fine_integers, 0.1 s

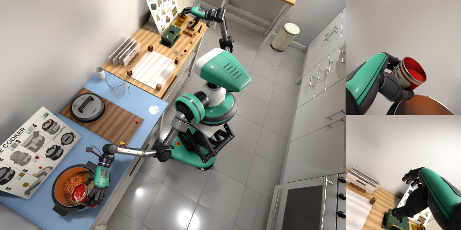R 519 -146 1226, 47 18 -86, 81 31 50, 77, tips 15 1 124, 21 92 126, 4 93 125, -13 93 121, -27 93 108. L 63 892 1052, -7 88 -47, 87 -18 -45, 69, tips 15 -8 124, 20 -95 127, 4 -91 125, -12 -91 121, -28 -105 101. Base. Camera -160 721 1986, 26 -39 -88, -66 -74 13
51899,-14597,122577,15770,22826,6143,7654,1463,100,12447,2124,9238,12554,440,9271,12549,-1261,9270,12150,-2747,9274,10793,6331,89176,105171,-18009,-11117,-5804,6945,1460,-823,12444,1979,-9461,12736,384,-9074,12542,-1247,-9115,12129,-2781,-10526,10107,0,0,0

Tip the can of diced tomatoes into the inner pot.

51897,-14661,122568,15773,22825,6149,7599,1468,107,12448,2120,9211,12549,444,9273,12545,-1252,9205,12198,-2764,9411,10778,6452,88947,104796,-18414,-10552,-4602,5450,1584,-3100,12169,2022,-8978,12829,421,-8203,12503,-1245,-9101,12134,-2774,-10531,10101,-5,6,-1
